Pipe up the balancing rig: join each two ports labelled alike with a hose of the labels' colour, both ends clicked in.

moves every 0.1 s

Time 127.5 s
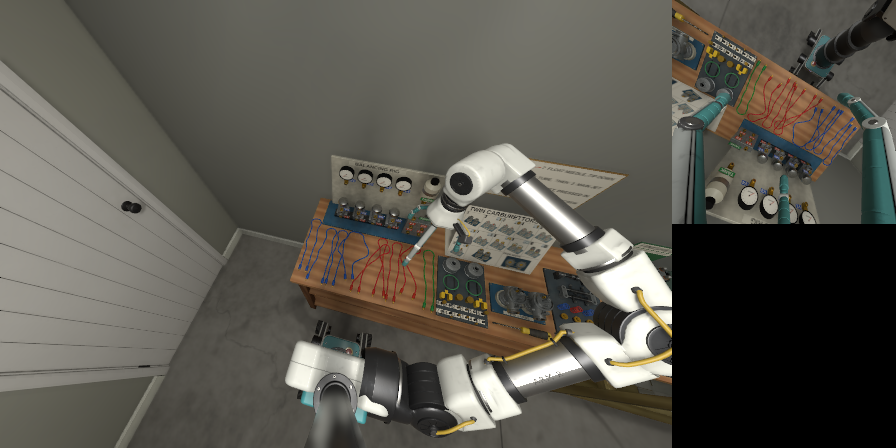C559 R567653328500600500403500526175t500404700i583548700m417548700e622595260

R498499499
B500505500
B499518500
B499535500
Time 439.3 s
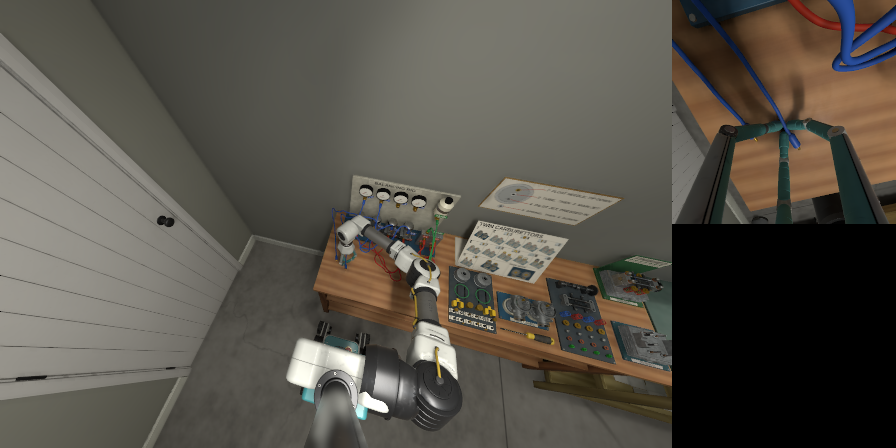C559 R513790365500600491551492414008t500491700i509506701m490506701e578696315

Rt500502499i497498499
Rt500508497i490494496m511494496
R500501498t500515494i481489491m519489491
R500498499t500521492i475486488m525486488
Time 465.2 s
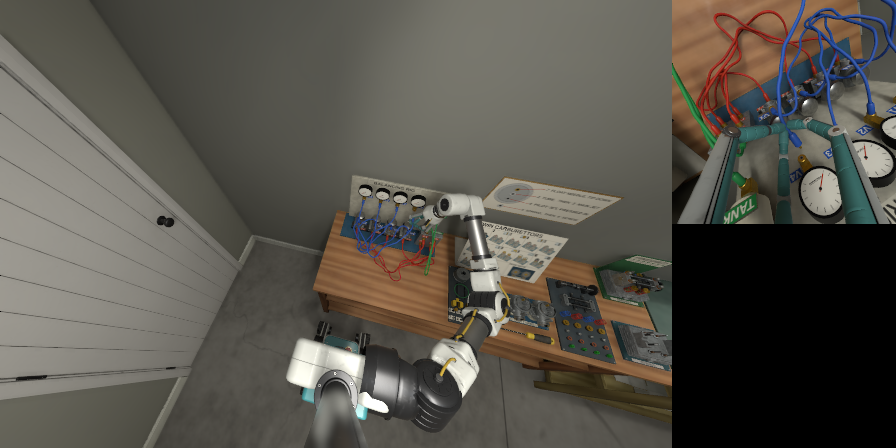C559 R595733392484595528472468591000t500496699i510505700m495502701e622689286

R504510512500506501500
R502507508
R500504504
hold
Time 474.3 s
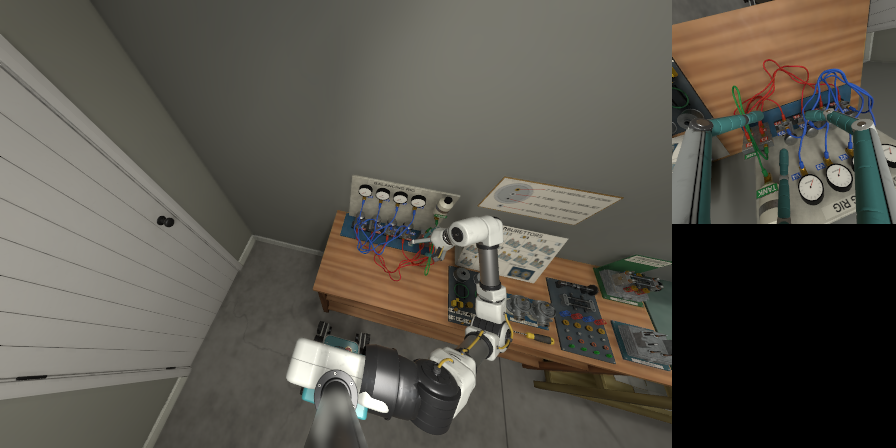C559 R591715352490595530449470580072t500458700i537521699m463521700e627700267

R499490453501475488500e537458455
R499491459500479490500e530461460
R498493470500484493500e521468469
R498495479500489495500e515476476
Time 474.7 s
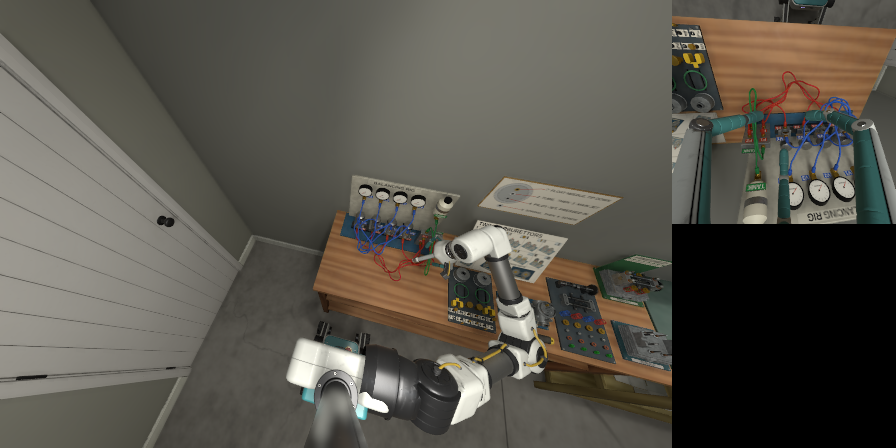C559 R592712339495596529428477565072t500458700i537521699m463521700e637688255

R498497488e509485484
hold
hold
hold
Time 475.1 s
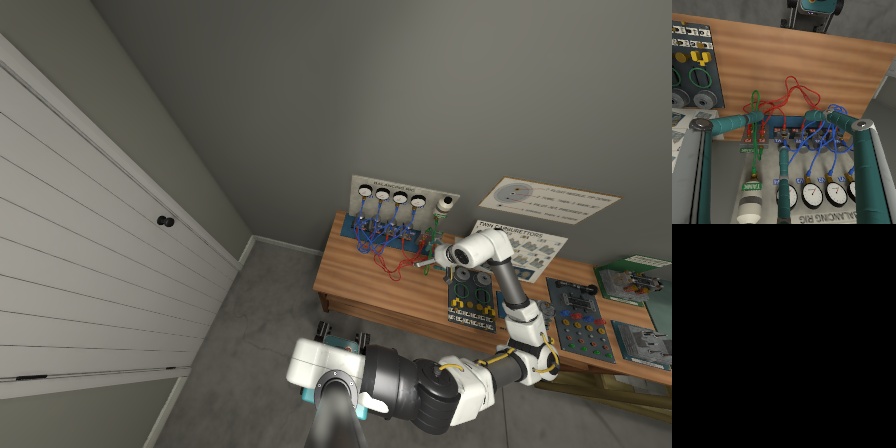C559 R591711336496596529424478561072t500458700i537521699m463521700e639684252

hold
hold
hold
hold
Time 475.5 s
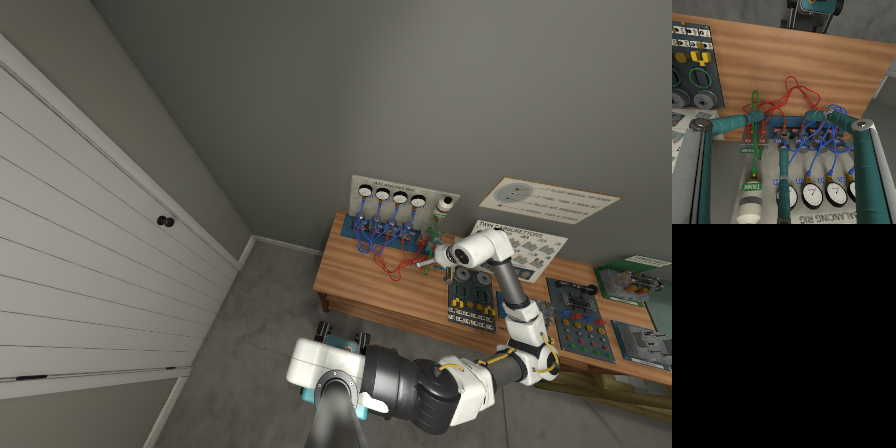C559 R591711336496596529424478561072t500458700i537521699m463521700e639684252

hold
hold
hold
hold
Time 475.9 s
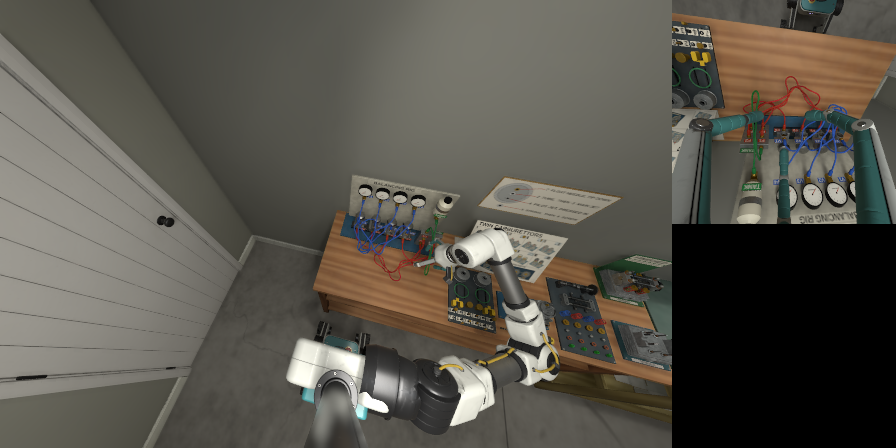C559 R591711336496596529424478561072t500458700i537521699m463521700e639684252

done
